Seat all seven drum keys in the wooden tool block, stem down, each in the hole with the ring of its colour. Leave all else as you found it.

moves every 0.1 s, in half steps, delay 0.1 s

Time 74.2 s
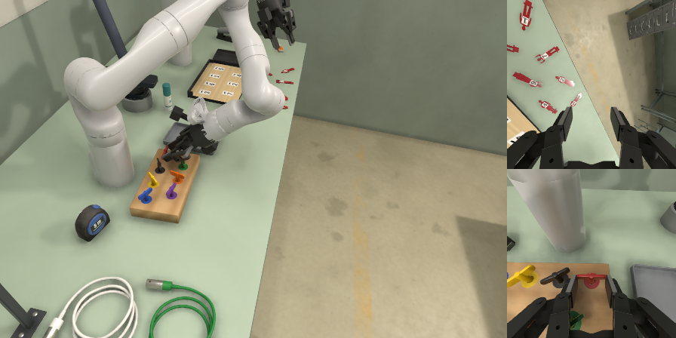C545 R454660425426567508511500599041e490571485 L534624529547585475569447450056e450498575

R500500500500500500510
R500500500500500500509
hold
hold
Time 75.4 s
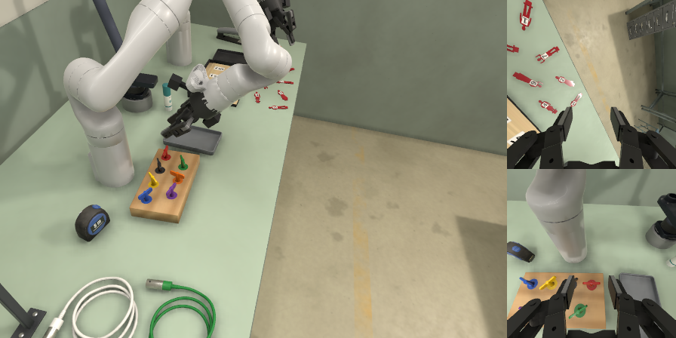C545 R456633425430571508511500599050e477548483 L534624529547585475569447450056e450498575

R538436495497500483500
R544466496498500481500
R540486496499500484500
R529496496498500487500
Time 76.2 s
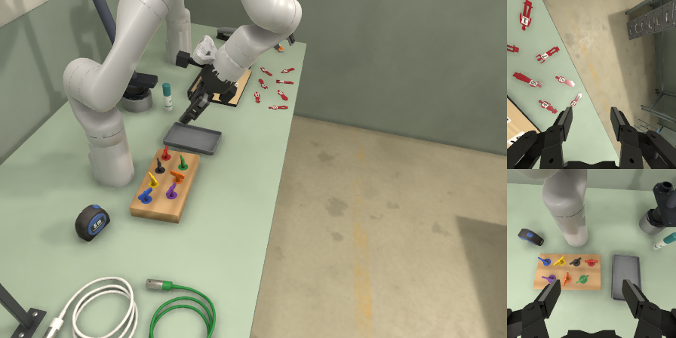C545 R467623424443582507511500599085e469538481 L534624529547585475569447450056e450498575

hold
hold
hold
hold
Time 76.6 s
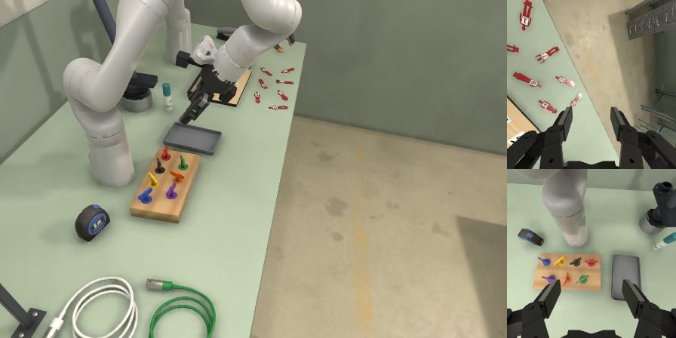C545 R467623424443582507511500599085e469538480 L534624529547585475569447450056e450498575

hold
hold
hold
hold
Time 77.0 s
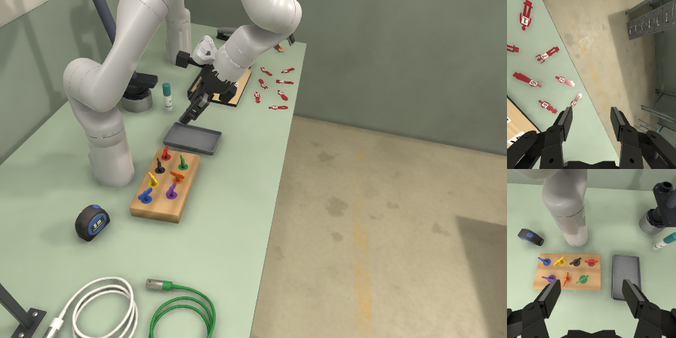C545 R467623424443582507511500599085e469538480 L534624529547585475568447450056e450498575

done
